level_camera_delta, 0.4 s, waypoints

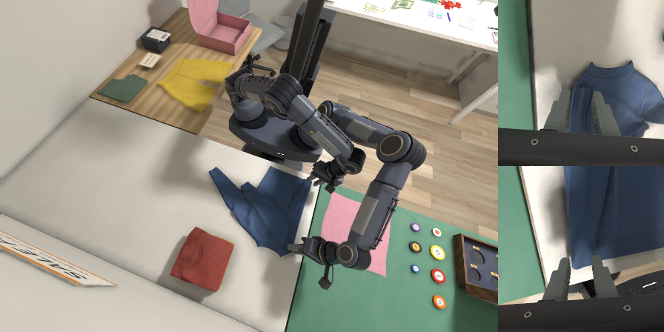R 309 827 394, -29 95 11, -89 -31 34, 26. L 209 830 129, -52 83 20, -77 -56 30, 26. Base. Camera 864, 5 87 48, 100 -6 0

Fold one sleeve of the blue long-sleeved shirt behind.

R504464498495500488508 L508465496496500489506 B500500500
